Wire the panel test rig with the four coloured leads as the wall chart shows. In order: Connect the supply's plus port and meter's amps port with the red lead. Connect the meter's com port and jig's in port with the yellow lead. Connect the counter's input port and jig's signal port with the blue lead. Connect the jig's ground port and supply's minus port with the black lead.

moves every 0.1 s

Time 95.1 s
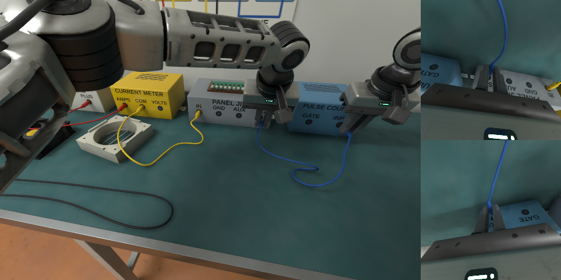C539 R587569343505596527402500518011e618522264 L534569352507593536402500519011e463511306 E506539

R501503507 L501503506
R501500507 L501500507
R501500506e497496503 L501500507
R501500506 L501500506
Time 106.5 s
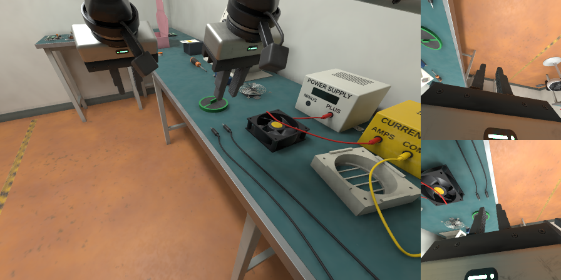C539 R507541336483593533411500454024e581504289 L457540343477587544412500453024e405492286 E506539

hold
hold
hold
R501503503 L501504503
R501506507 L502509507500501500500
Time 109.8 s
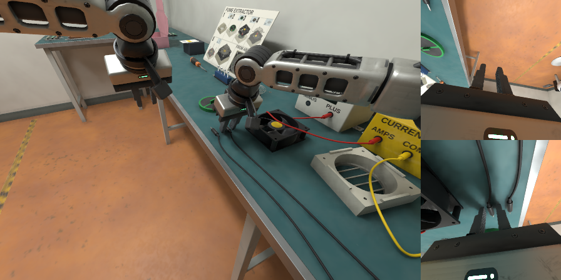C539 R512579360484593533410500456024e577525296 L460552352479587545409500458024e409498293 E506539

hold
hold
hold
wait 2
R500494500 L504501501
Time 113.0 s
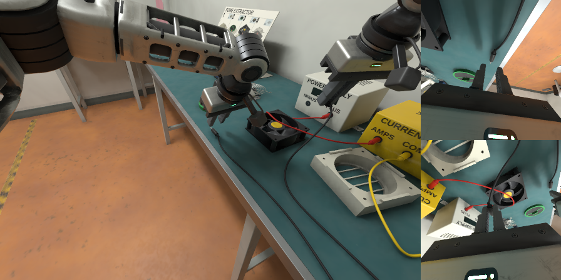C539 R563547341495592539401500488010e613513267 L503570355478587544411500455024e450505306 E506539

L500522499
L500517500500501500500
L500512500
L500508499
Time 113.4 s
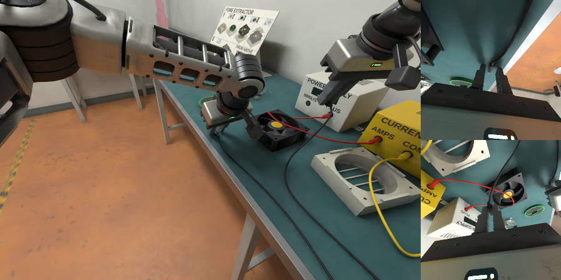C539 R563547341495592539401500488010e613513267 L503578355478587544410500455024e450508307 E506539

L500504500
hold
L500500500
L500500500500500500476
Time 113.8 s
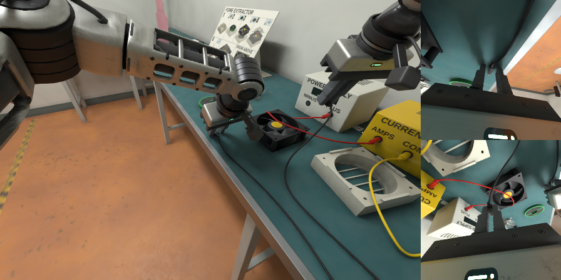C539 R563547341495592539401500488010e613513268 L503578355478587545410500456021e450509308 E506539

hold
L500500500
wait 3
R501498499501500500500 L500495500
R501496499502501500500 L500489500
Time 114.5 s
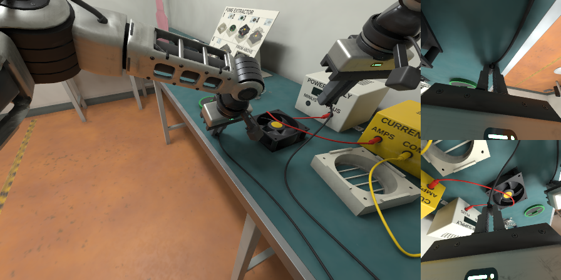C539 R563546341495592540401500488010e613513267 L503578355478587544410500456011e450508307 E506539

R502492498503501500500 L500480500500501500500
R503489497504501500500 L500471500500502500500
R505485496505502501500 L500460500500505500500e494480492
R506481495506503501500 L499452500500507501500e492477490
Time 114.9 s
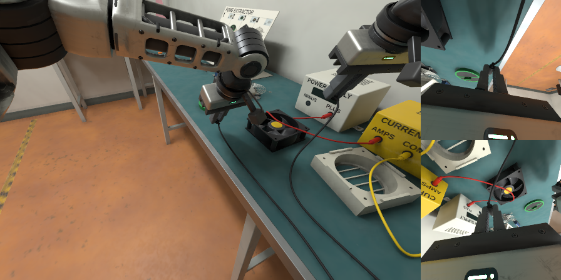C539 R565542339496589545400500491010e615513264 L503565355480587545409500459011e448502305 E506539

R506476493507504500500 L496447499502508501500e488475488
R508472493509504500500 L490445499505509502500e483474486
R509469492511504501500 L484444498510509503500e477473483
R510466491511505501500 L478445496515509505500e471474479
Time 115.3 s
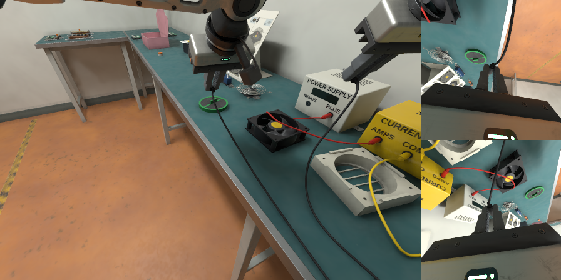C539 R568530336498582557400500497010e618511258 L499541355484582555404500472011e440491299 E506539

R511463490512505500500 L471449494517509505500e463477477
R512462490512505499500 L465453493515509503500e456483475
R511462490513506499500 L461457491513509502500e451489473
R511462490513506500500 L459461489513509502500
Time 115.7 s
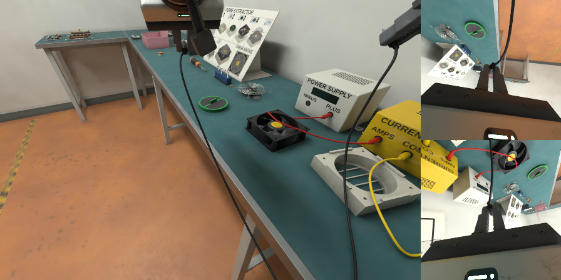C539 R573513332504570572400500505010e620509252 L484519351490566575401500486011e421483288 E506539

R512462489512505499500 L458463489512509502500
R512464490511505499500 L457463489512509501500
R510466491511505499500 L457463488512509500500
R509469491510505499500 L457464488512508500500e455521468
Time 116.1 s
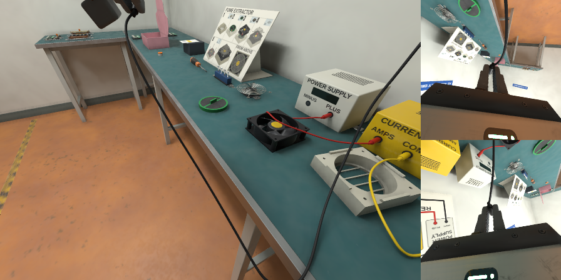C539 R578499328510557581401500512010e621507248 L468505347499552585400500499011e398488275 E506539

R509473492509504498500 L458464488511508500500e460524468
R508476494508503498500 L460465489511508500500
R506479495507503499500e500495494 L465469490510507499500e472532482
R505483495506503499500 L470474491508506499500e479529487
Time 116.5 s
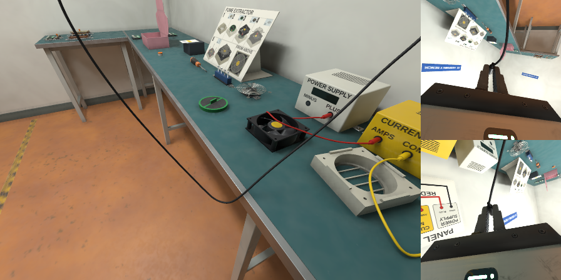C539 R581486324516545588402500518010e621505245 L448487341512535593401500513011e382501264 E506539

R505486496505502499500 L476479493507505499500
R504489497503501499500 L481484495505504499500
R503493498502501500500 L487489497503503499500
R501496499 L493493498502501500500
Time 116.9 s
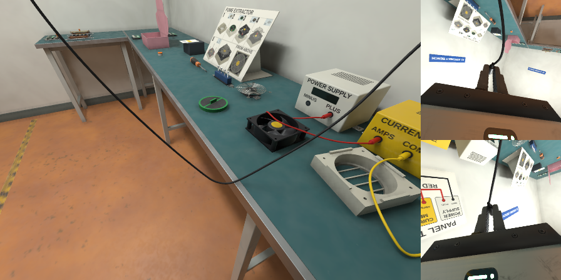C539 R583481323519540590402500520010e621504244 L439480339519528594402500519011e377508259 E506539

L497497499501500500500
hold
hold
R500500500
